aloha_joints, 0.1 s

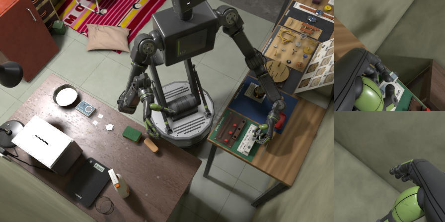R joints 31 34 11 138 24 -81 104, 491 -301 1249, 84 54 -7, 54 -84 6, 96, tips 15 -12 123, 21 106 124, 4 106 125, -13 107 122, -28 104 102. L joints 32 25 -22 57 110 -53 -9, 589 138 852, -8 -95 -30, -100 9 -1, 0, tips 18 -36 106, 19 -56 108, 7 -45 63, -10 -43 56, -22 -42 51. Torso joints 427. Base. Camera 951 -455 2338, -42 15 -90, 40 92 -3
[0.559, 0.429, -0.386, 0.995, 1.927, -0.918, -0.164, 0.00, 0.018, -0.036, 0.106, 0.019, -0.056, 0.108, 0.007, -0.045, 0.063, -0.010, -0.043, 0.056, -0.022, -0.042, 0.051, 0.539, 0.593, 0.196, 2.413, 0.412, -1.407, 1.819, 1.00, 0.015, -0.012, 0.123, 0.021, 0.106, 0.124, 0.004, 0.106, 0.125, -0.013, 0.107, 0.122, -0.028, 0.104, 0.102, 0.427, 0.000, 0.000, 0.000]

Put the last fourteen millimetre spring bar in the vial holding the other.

[0.559, 0.429, -0.386, 0.995, 1.926, -0.918, -0.163, 0.05, 0.018, -0.032, 0.106, 0.018, -0.062, 0.108, 0.007, -0.044, 0.070, -0.010, -0.041, 0.061, -0.022, -0.040, 0.055, 0.539, 0.593, 0.196, 2.413, 0.412, -1.407, 1.819, 1.00, 0.015, -0.012, 0.123, 0.021, 0.106, 0.124, 0.004, 0.106, 0.125, -0.013, 0.107, 0.122, -0.028, 0.104, 0.102, 0.427, 0.000, 0.000, 0.000]
